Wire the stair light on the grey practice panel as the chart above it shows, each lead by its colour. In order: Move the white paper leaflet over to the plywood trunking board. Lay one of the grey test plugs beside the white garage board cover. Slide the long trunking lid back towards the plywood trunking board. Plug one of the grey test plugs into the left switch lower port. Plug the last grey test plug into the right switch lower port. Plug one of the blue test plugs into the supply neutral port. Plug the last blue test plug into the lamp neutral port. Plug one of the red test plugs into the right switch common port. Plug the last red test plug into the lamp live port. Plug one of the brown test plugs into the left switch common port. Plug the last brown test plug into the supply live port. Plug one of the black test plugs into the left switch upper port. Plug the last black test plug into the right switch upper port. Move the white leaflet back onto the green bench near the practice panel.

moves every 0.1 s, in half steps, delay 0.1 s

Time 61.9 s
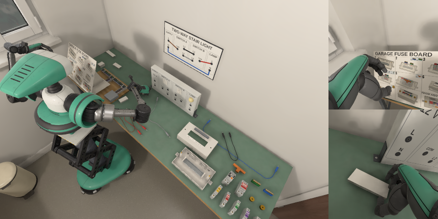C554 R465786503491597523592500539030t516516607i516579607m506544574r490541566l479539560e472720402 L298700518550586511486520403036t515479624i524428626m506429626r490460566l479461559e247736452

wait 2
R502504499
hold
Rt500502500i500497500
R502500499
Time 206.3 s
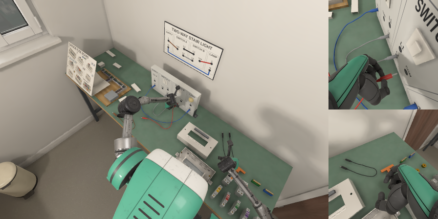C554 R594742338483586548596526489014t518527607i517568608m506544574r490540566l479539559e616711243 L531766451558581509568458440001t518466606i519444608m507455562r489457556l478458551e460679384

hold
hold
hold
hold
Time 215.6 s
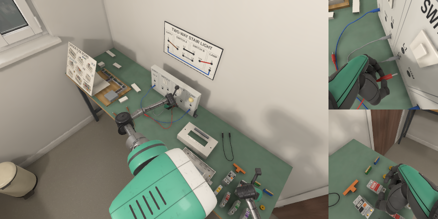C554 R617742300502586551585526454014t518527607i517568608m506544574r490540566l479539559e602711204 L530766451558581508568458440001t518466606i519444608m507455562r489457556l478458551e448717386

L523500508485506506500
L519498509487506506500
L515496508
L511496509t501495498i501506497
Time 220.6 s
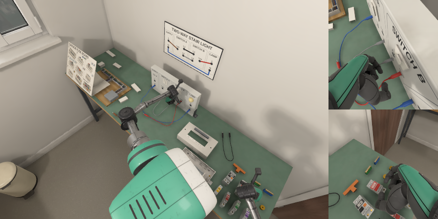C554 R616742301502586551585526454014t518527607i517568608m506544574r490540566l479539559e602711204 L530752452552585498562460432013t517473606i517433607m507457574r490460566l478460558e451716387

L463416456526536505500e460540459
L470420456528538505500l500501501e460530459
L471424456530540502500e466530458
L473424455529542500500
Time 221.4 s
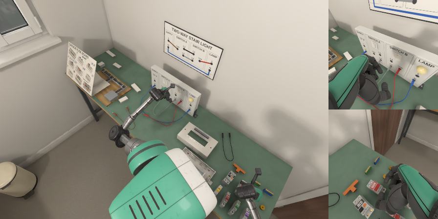C554 R617742300502586551585526454014t518527607i517568608m506544574r490540566l479539559e602711204 L518721434553585504515495401013t517473606i517433607m507457574r490460566l478461560e439731371

L473424455524538489500e495526472
L474428457520532488500
L478438465514526490500
L482450474511518493500
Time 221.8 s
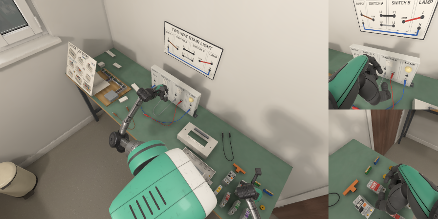C554 R616742300502586551585526454014t518527607i517568608m506544574r490540566l479539559e602711204 L512704424561579504488514402013t517473606i517433607m507457574r490460566l478461560e439737365

L489470482505510496500
L496486493501504498500
hold
hold
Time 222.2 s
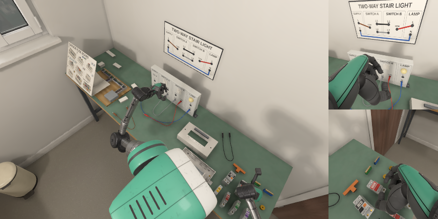C554 R617742300502586551585526454014t518527607i517568608m506544574r490540566l479539559e602711204 L511700422562578503484516403013t517473606i517433607m507457574r490460566l478461560e440737366

hold
B500501500
B499503501
B498507502
B498511504
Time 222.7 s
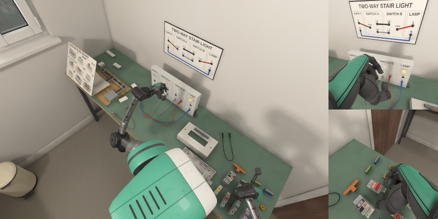C554 R616743301502586552585526455014t518527607i517568608m506544574r490540566l479539559e601711206 L510699423562578503484516403013t517473606i517433607m507457574r490460566l478461560e439737367

B497515505
B496519506
B495522507
B494525508
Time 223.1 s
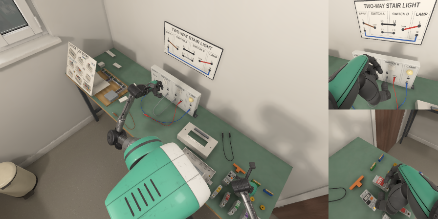C554 R610743310501586551586526456014t518527607i517568608m506544574r490540566l479539559e598711214 L502700429562578504486516402013t517473606i517433607m507457574r490460566l478461560e432737372

B493529509
B493532510
B492535511
B491538512
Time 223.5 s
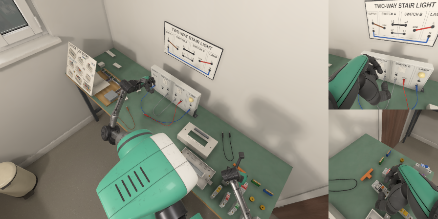C554 R600742324499586552587526459014t518527607i517568608m506544574r490540566l479539559e591711227 L489700440562578506489516402013t517473606i517433607m507457574r490460566l478461560e421737380

B491541513
B490543513
B489545514
B489546515
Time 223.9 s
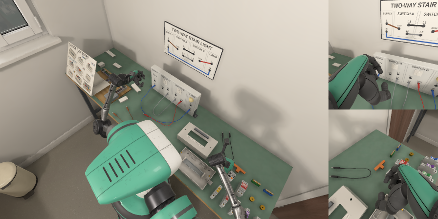C554 R586743342497586551589526462014t518527607i517568608m506544574r490540566l479539559e580711245 L470700454562578508493516402013t517473606i517433607m507457574r490460566l478461560e404737392

B489548516
B488550516
L500500500 B488552516
B488552516
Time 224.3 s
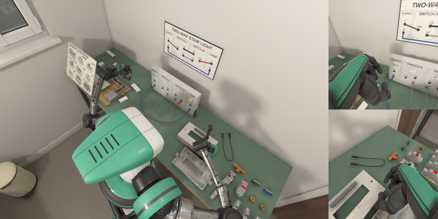C554 R569743363495586551591526466014t518527607i517568608m506544574r490540566l479539559e567711266 L447700469561578511498516401013t517473606i517433607m507457574r490460566l478461560e385737404

B488553517
B487553517
B487554517
B487553517
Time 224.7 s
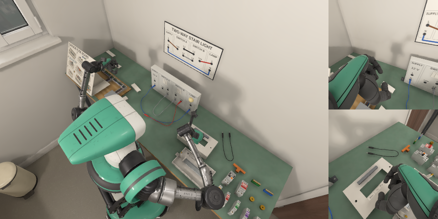C554 R549743384492586551592526471014t518527607i517568608m506544574r490540566l479539559e553711287 L422700484561578514503516401013t517473606i517433607m507457574r490460566l478461560e363737415

B488553517
B488552516
B488552516
B488550516
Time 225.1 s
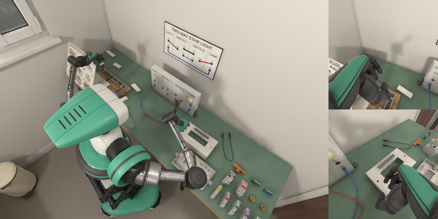C554 R529743404490586550594526475014t518527607i517568608m506544574r490540566l479539559e537711307 L397700497560578517508516402013t517473606i517433607m507457574r490460566l478461560e341737426

B489548516
B489547515
B490545514
B490543513
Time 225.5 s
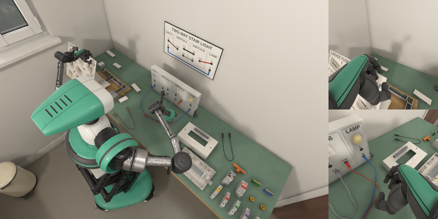C554 R511742419488586550594526479014t518527607i517568608m506544574r490540566l479539559e526711321 L376700507559578520511516402013t517473606i517433607m507457574r490460566l478461560e326737433

B491540513
B491537512
B492534511
B493532510
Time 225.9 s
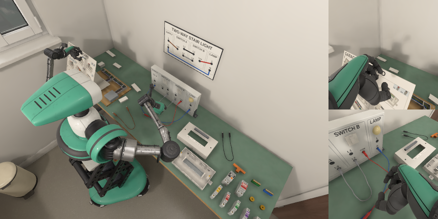C554 R493742434486586549595525483014t518527607i517568608m506544574r490540566l479539559e510711338 L354700517558578522516516403013t517473606i517433607m507457574r490460566l478461560e305737441

B494529509
B494525508
B495522507
B496518506
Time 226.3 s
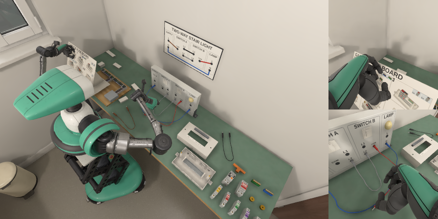C554 R482742443485586549596525486014t518527607i517568608m506544574r490540566l479539559e501711348 L341700522558578524518516403013t517473606i517433607m507457574r490460566l478461560e294737445

B497515504
B497511503
B498507502
hold
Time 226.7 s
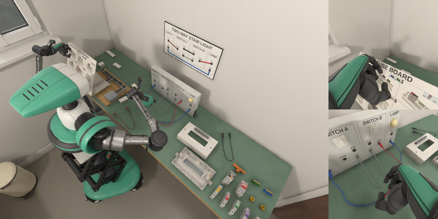C554 R477742446484586549596525486014t518527607i517568608m506544574r490540566l479539559e497711351 L336700524558578524519516403013t517473606i517433607m507457574r490460566l478461560e289737447

hold
hold
hold
hold
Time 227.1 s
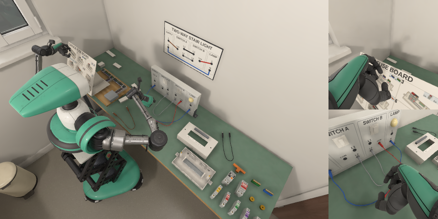C554 R477742446484586549596526487014t518527607i517568608m506544574r490540566l479539559e497711351 L336699524558578524519516403013t517473606i517433607m507457574r490460566l478461560e289737447

hold
hold
hold
R505516495499488498500
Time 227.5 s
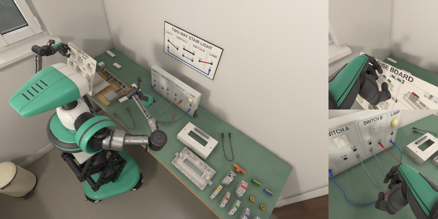C554 R477742446484586549596526487014t518527607i517568608m506544574r490540566l479539559e497711351 L335700524558578524519516403013t517473606i517433607m507457574r490460566l478461560e288737447

R507530488498474494500
R508540483500464492500
R510544483501456489500
R510546483501450487500
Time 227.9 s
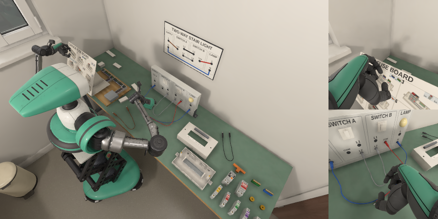C554 R478750444478587544597520511014t518527607i517568608m506544574r490540566l479539559e496712340 L336700524558578524519516403013t517473606i517433607m507457574r490460566l478461560e289737447

R510544485501446487500
R508542485503446489500
R508544485505446488500
R510544485508446490500
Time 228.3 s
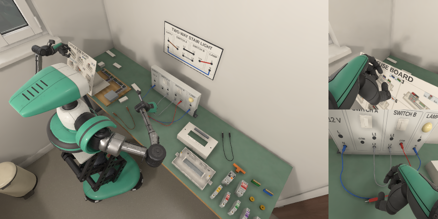C554 R480760440470589534587510549014t518527607i517568608m506544574r490540566l479539559e494711328 L336700524558578524519516403013t517473606i517433607m507457574r490460566l478461560e289737447

R510546485508446490500
R509546487508450492500
R508546490508458492500e496492485
R506544492505470495500
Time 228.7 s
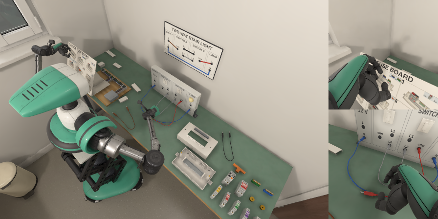C554 R482770437465590527564502577014t518527607i517568608m506544574r490540566l479539559e492710321 L336700524558578524519516403013t517473606i517433607m507457574r490460566l478461560e289737447

R505536496503482497500
R501522498
hold
hold
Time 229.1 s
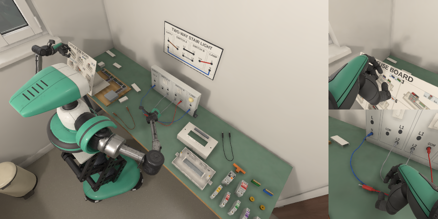C554 R482776436464590525557500582014t518527607i517568608m506544574r490540566l479539559e492710321 L336700524558578524519516403013t517473606i517433607m507457574r490460566l478461560e288737447

hold
R487508512
R471520522500498500500
R466532526
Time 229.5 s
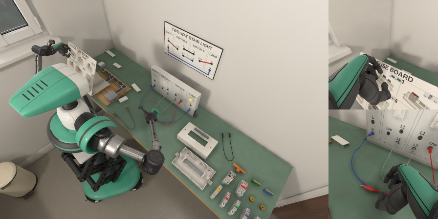C554 R480777438464590525557500582014t518527607i517568608m506544574r490540566l479539559e492711322 L336700524558578524519516403013t517473606i517433607m507457574r490460566l478461560e288737447

R467538523500498500500
R476538517
R488534508
R495524504
